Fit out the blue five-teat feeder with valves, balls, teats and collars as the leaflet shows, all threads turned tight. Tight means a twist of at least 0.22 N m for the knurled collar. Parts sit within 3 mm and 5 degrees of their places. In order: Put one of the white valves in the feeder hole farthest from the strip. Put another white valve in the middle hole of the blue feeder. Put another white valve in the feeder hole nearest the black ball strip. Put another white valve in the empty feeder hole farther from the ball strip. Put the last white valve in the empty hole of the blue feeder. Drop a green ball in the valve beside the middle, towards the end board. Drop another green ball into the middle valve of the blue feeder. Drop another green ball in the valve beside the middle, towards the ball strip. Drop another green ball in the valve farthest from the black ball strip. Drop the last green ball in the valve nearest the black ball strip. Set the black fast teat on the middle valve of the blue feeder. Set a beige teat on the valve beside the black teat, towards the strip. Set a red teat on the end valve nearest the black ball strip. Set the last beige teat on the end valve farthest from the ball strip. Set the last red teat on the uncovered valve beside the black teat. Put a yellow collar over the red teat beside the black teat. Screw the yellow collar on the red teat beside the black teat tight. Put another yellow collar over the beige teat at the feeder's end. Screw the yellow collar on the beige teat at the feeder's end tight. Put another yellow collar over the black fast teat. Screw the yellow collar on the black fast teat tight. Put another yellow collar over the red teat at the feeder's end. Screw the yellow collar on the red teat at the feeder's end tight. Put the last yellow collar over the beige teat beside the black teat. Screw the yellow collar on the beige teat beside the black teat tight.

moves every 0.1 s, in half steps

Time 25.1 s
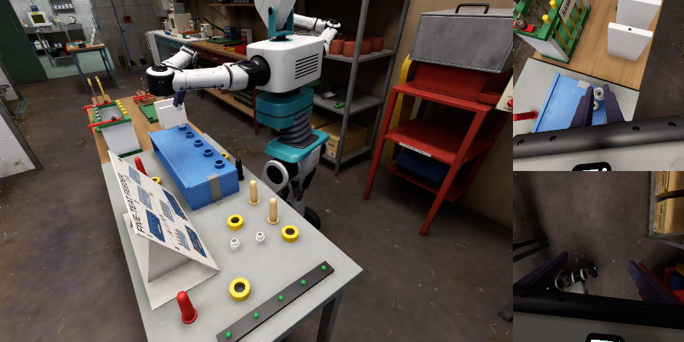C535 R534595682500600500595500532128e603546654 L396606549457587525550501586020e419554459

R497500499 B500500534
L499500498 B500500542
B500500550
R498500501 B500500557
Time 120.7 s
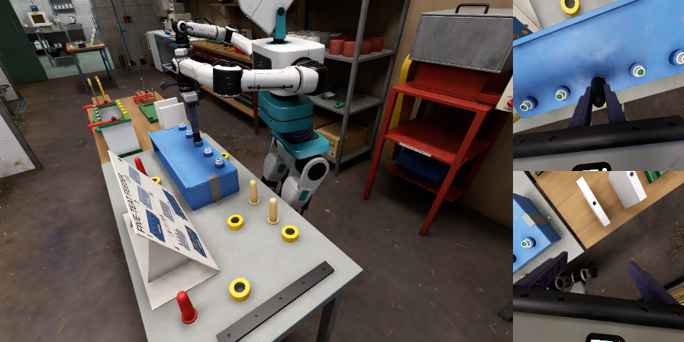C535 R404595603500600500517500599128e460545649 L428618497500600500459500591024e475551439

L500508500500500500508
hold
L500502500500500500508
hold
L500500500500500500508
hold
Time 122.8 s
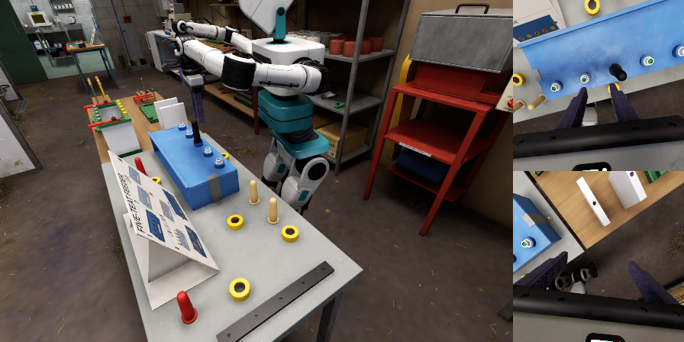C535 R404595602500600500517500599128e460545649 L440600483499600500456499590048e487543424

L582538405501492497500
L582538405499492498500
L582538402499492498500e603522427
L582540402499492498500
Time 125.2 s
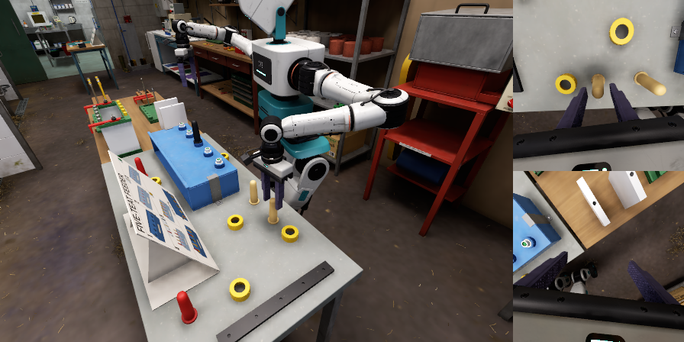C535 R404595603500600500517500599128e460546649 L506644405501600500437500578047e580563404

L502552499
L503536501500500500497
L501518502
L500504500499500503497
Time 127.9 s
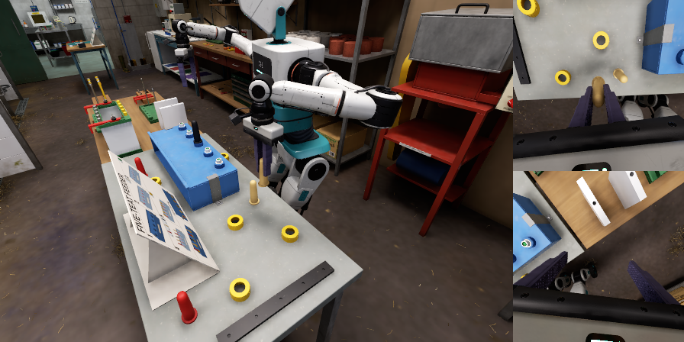C535 R404595603500600500517500599128e460546649 L498615417499600499437500578022e573561400

L429450590
Re500502500 L425468595e375468478
Re503494501 L424478596502500499500
L422482597
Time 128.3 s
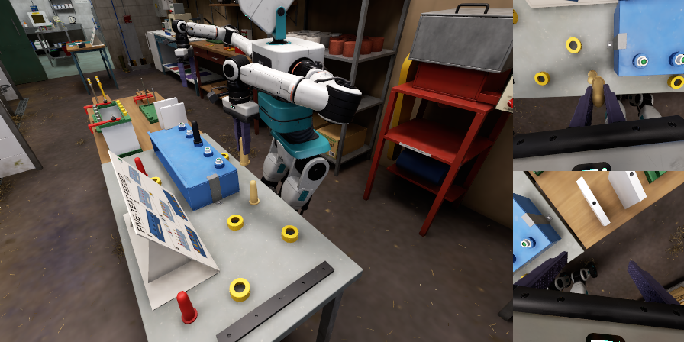C535 R404595603500600500517500599128e460545649 L481608437501600499437501578022e546555395

L421486600
L423486599
L423486599
L423486599e384470553
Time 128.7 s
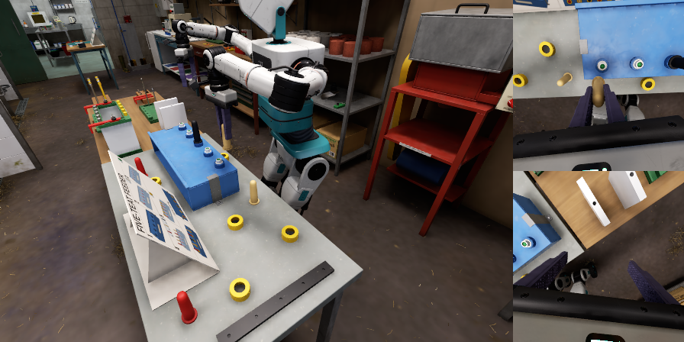C535 R404595603500600500517500599128e460545649 L464605459501600500437501578022e516549402

L425486598
L426488592
L438510578
L453534556
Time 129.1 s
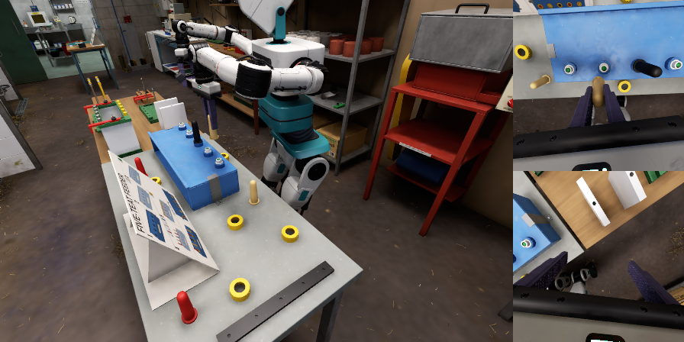C535 R404595603500600500517500599128e460545649 L450605478501600500437501578022e495545416

L473542529
L491538508
L500522500
hold
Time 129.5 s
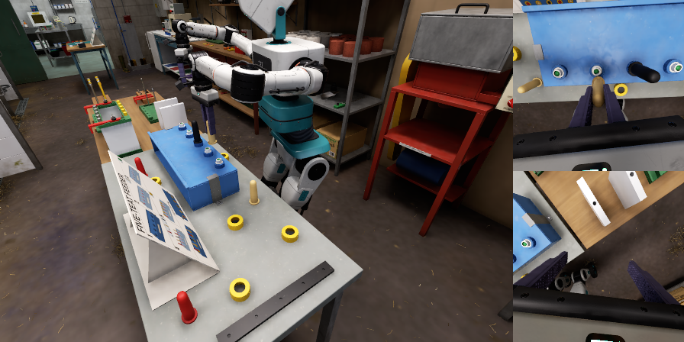C535 R404595603500600500517500599128e460545649 L448612480500600500437500578022e491548419

hold
hold
L485502488
L472504475
L475512476
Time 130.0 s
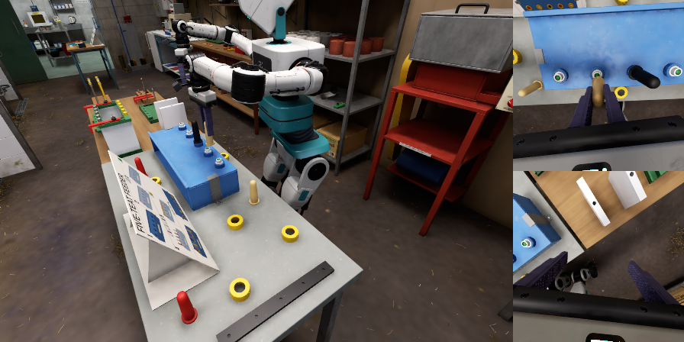C535 R404595603500600500517500599128e460545649 L445612477500600500437500578022e491549418

L482516483
L490516492
L497514499
L500512500
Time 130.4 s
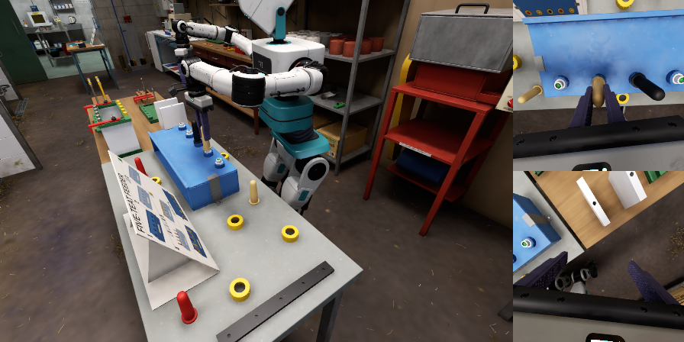C535 R404595603500600500517500599128e460545649 L443616475500600500437500578022e491551418

L500510500
L500512500
L500516500
L500518500500500500508
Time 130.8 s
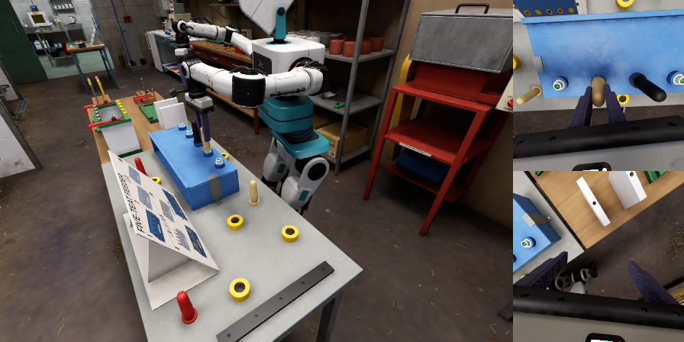C535 R404595603500600500517500599128e460545649 L442617475500600500437500578024e491551418

L502518499500500500508
L500510500
L501500502500500500508
hold
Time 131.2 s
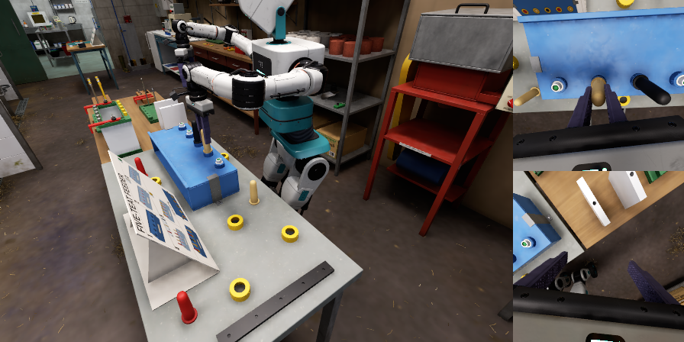C535 R404595603500600500517500599128e460545649 L443619475500600500437500578025e491552417

L500500500500500500508
hold
hold
L500500500500500500516
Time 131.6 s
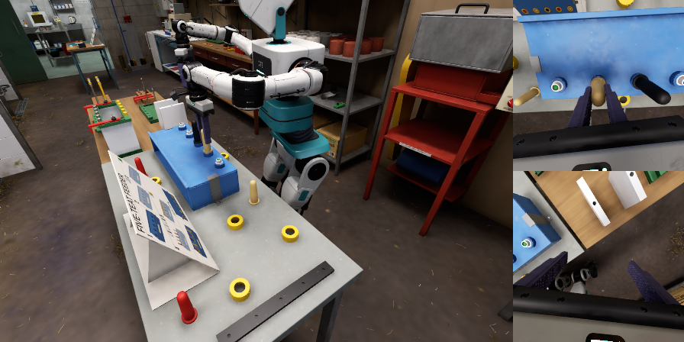C535 R404595603500600500517500599128e460545649 L443619475500600500437500578036e491552417

hold
hold
hold
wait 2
L500474500
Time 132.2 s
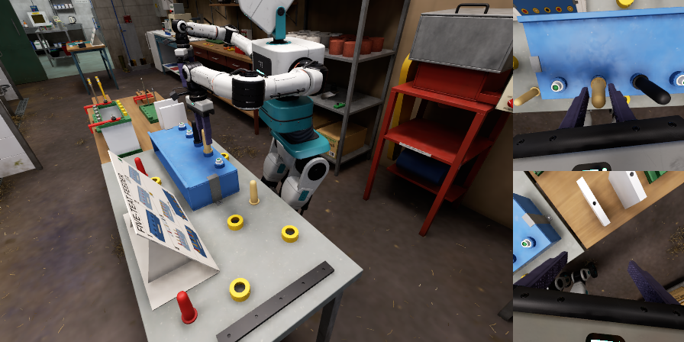C535 R404595603500600500517500599128e460545649 L443619475500600500437500578041e491552417

L501444497500500500506
L501412494
L500400481
L501426438495500503500
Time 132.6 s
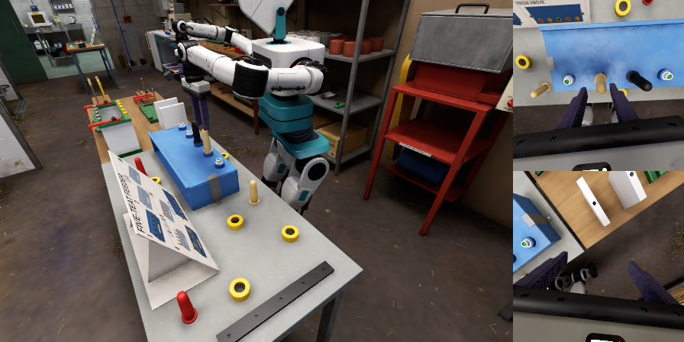C535 R404595603500600500517500599128e460545649 L443600472499600500437500578047e492545418

L505464392493500507500
L505484371492500510500e576498444
L506488368490500511500
L504486369490500511500
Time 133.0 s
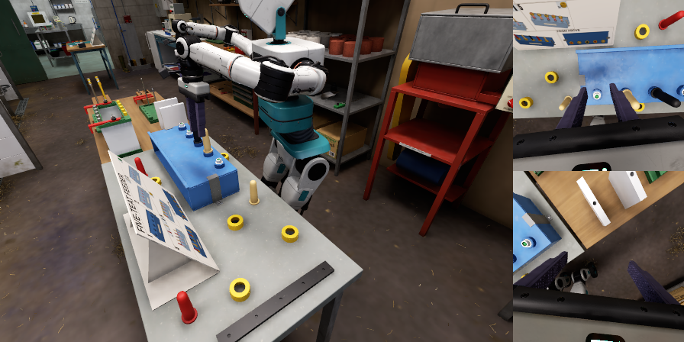C535 R404595603500600500517500599128e460545649 L444596444491599493437500578047e507544407

L504486369492500510500
L503486370492500510500
L504486372489500509500
L504486372489500509500
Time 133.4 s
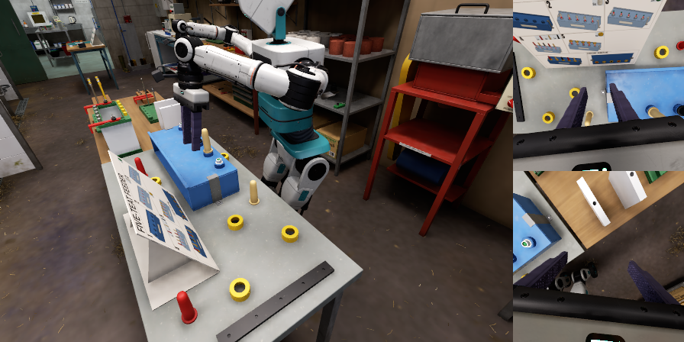C535 R404595603500600500517500599128e460545649 L445593416484598488438500578047e522547400

L505486371490500511500e554506484
L504486369490498511500e547502489
L505486371490498511500
L505486371490500511500
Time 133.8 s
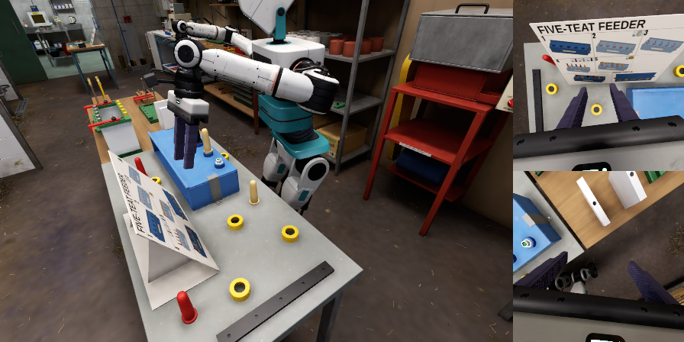C535 R404595603500600500517500599128e460545649 L446590387477595482437500578047e532549397

L504486369490500511500
L504486369490500511500
L504486372490500511500
L504490372490500511500
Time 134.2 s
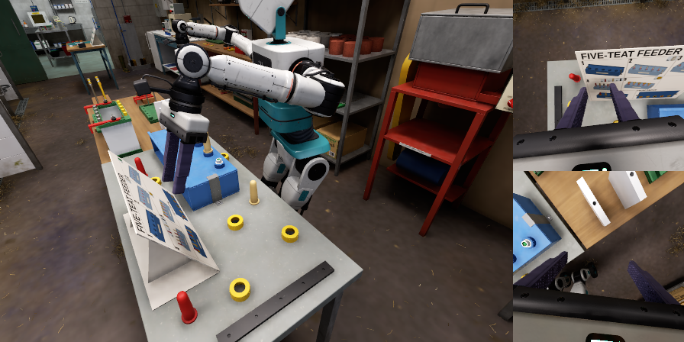C535 R404595603500600500517500599128e460545649 L447587358469592476437499578047e535550397

L502498373489500512500
L501518376487500513500
L501544386489500512500
L500578410491498508500
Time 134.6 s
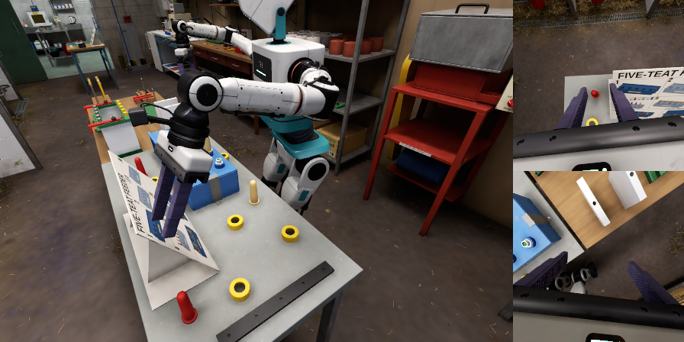C535 R404595603500600500517500599128e460545649 L448593333462587470437499578047e533552397

L498604437
L497620466498500501500
L496624486e501538497
L496614498e504532500
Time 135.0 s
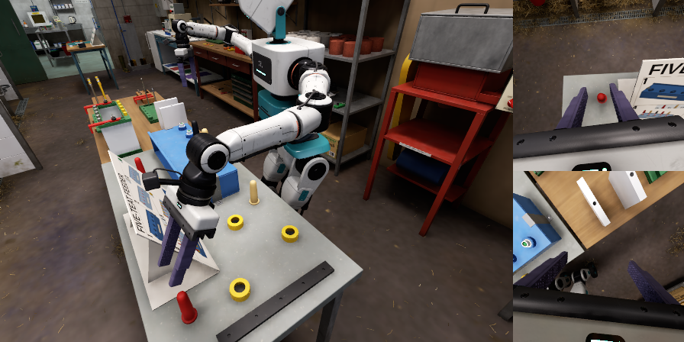C535 R404595603500600500517500599128e460545649 L448619326462587469437500578047e531561396

L498596501
L499572503
L499546503
L498522501
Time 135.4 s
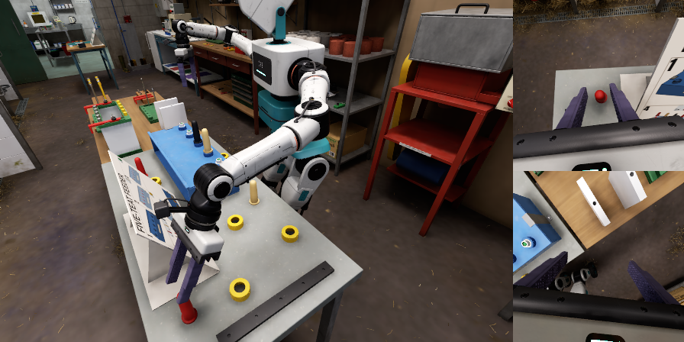C535 R404595603500600500517500599128e460545649 L448633326461587469437500578047e530566397

L498506501
hold
hold
L502522499
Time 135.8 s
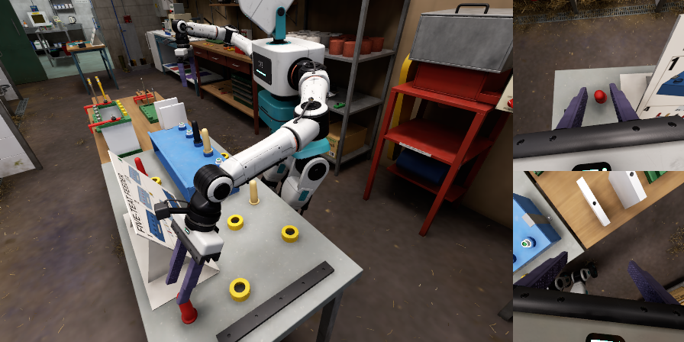C535 R404595603500600500517500599128e460545649 L448633326461587469437500578047e530566397

L502544499500500500497
L500558500
L502562499
L502552499500500500497
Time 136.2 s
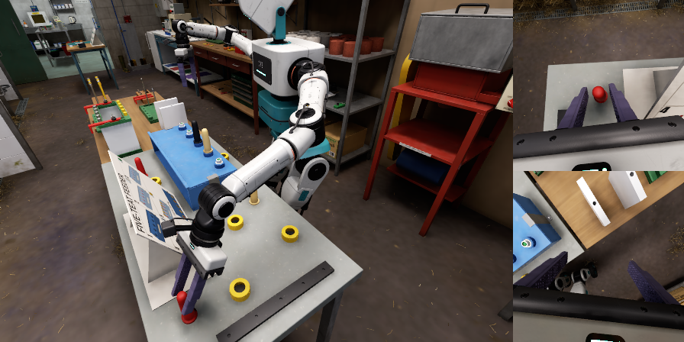C535 R404595603500600500517500599128e460545649 L449646326461587469437500578041e528571397

L501536502
L500518500500500500497
L500506500
L500500500500500500497
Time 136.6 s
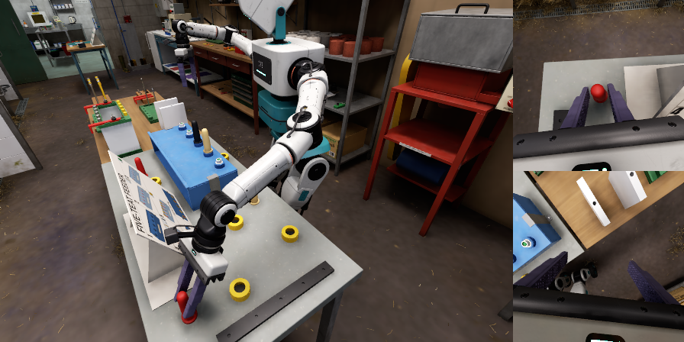C535 R404595603500600500517500599128e460545649 L449649326461587469437500578035e527573398

hold
L502500499500500500497
hold
L500500500500500500497
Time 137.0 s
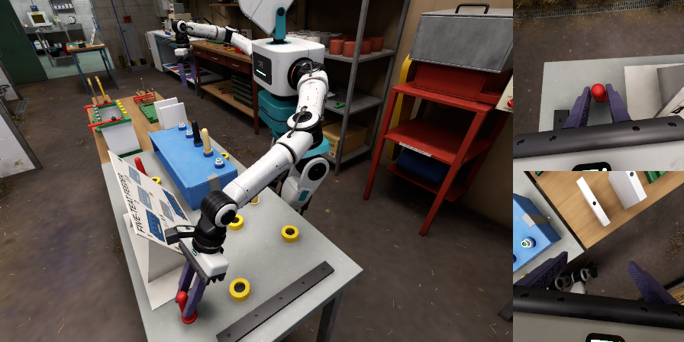C535 R404595603500600500517500599128e460545649 L449649326461587469437500578029e527573398

hold
L500500500500500500497
hold
L500500500500500500497
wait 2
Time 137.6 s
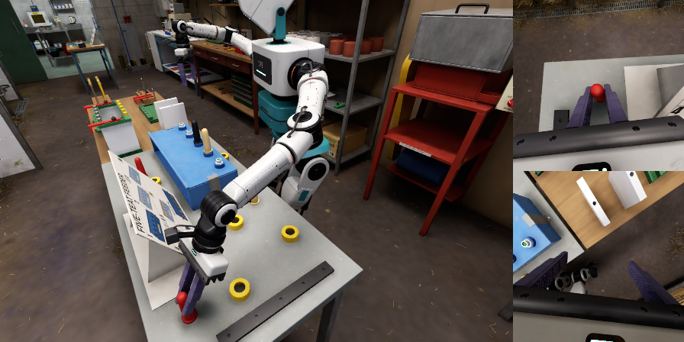C535 R404595603500600500517500599128e460545649 L449649326461587469437500578025e527573398

L500500500500500500497
hold
hold
L500476500500500500497
L500448500
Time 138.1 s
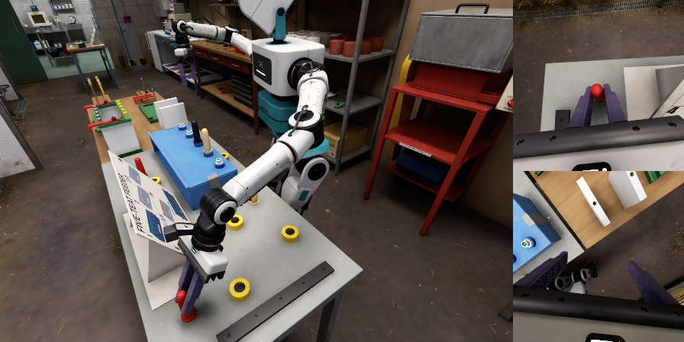C535 R404595602500600500517500599128e460545649 L449646326461587469437500578023e527572398

L500416500
L501394502
L500380500500500500497
L501378502
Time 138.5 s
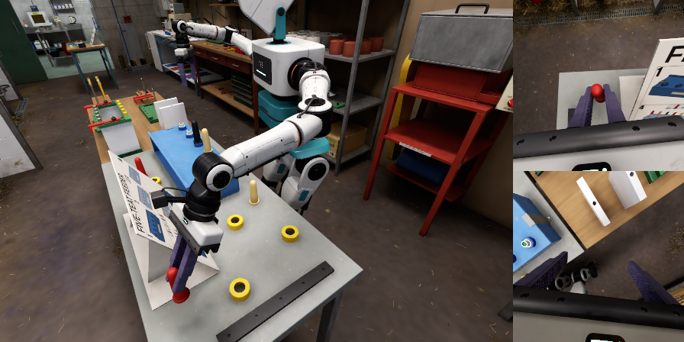C535 R404595603500600500517500599128e460545649 L449622326461587468437500578022e532564396

L502380511
L506384525500502500500
L512398552500510500500
L519416578500522500500
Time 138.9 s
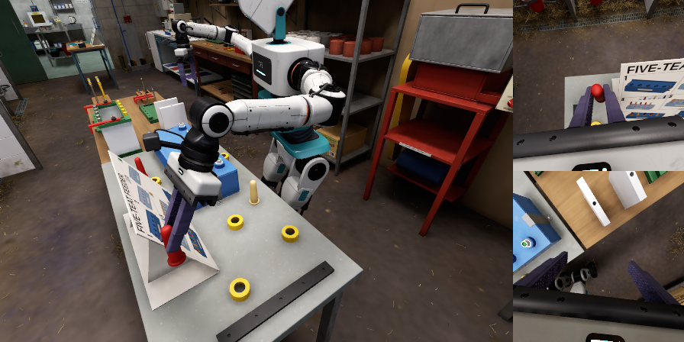C535 R404595603500600500517500599128e460545649 L451599334460586470441500581022e537557396

L524446601500534500500
L527476616502544499500
L528500622502546499500
L529514624503542501500
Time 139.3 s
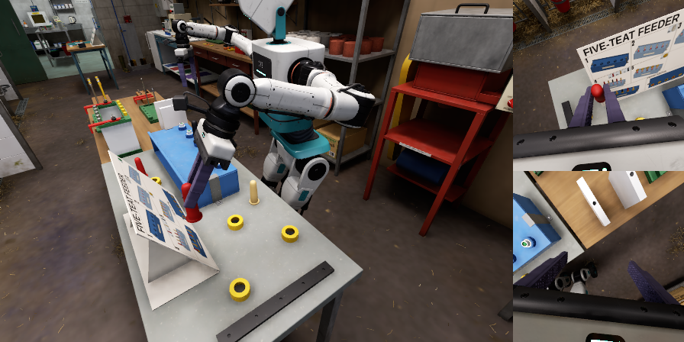C535 R404595603500600500517500599128e460545649 L457594359453586483468501595022e554558396

L529522627502542499500
L525522629502542499500
L519524630504542500500
L516526630504544500500
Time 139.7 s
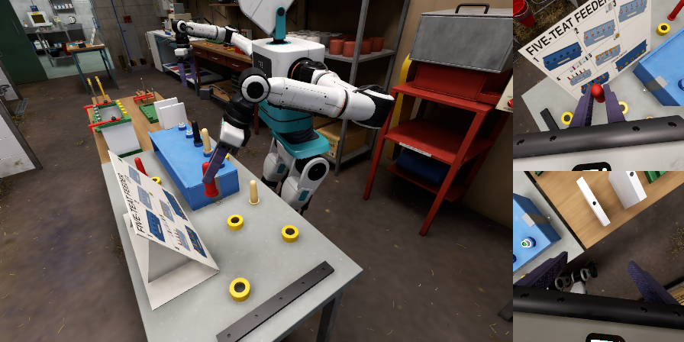C535 R404595603500600500517500599128e460545649 L462598386450586498498501600022e566560398

L511526626502548499500
L507524623502552499500
L506524624503554498500
L503526624502556499500
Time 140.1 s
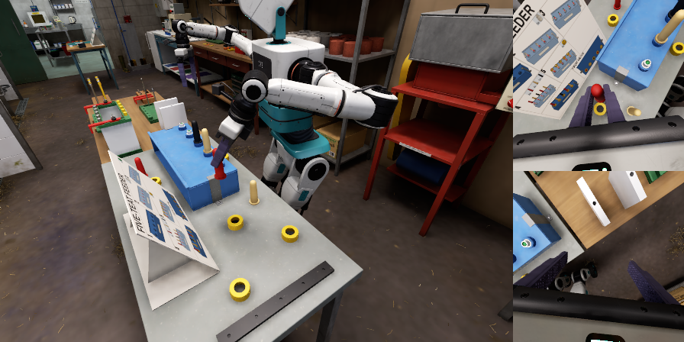C535 R404595603500600500517500599128e460545649 L464603413454587517536501593022e569561399

L500526623503558501500
L499526621503556501500
L498524608502550499500
Re499500498 L498518589502540499500e456492490
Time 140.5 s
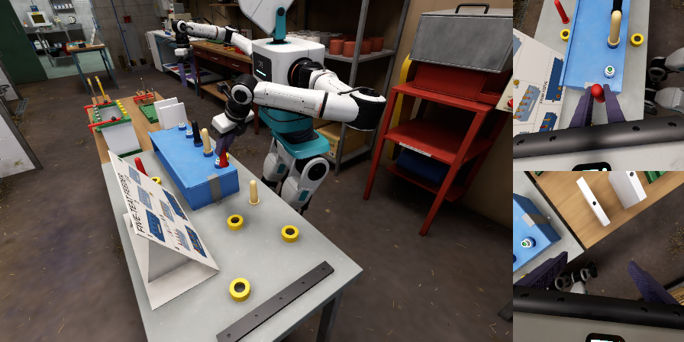C535 R404595603500600500517500599128e460545649 L464609437464587534569500572022e562561397

L496514564502530499500
L496508543501520502500
L500506522
L502500506500502500500
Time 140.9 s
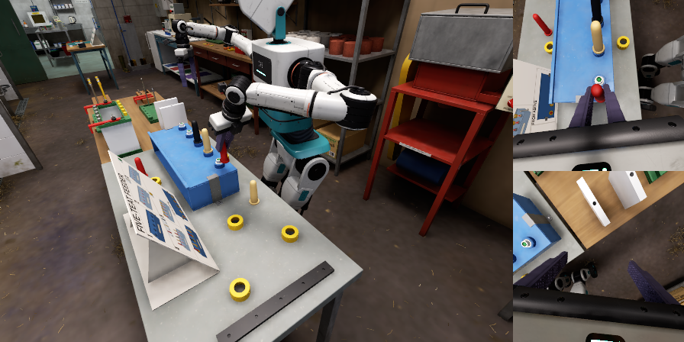C535 R404595603500600500517500599128e460545649 L463610445468587538577500563022e556560396

hold
L499500498
L497500502
L488502515
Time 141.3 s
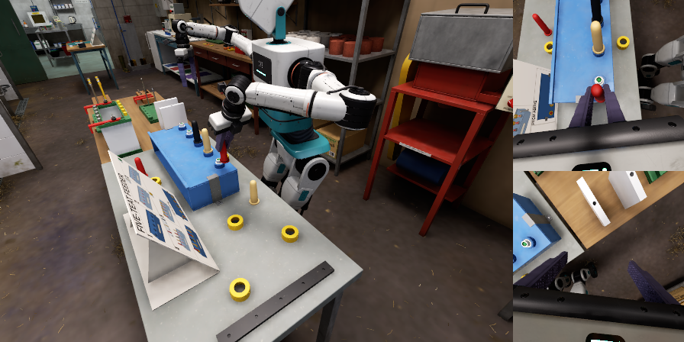C535 R404595603500600500517500599128e460545649 L463610446468587538577500563022e555559396

L476502529
L469502537
L469504537
L478512526
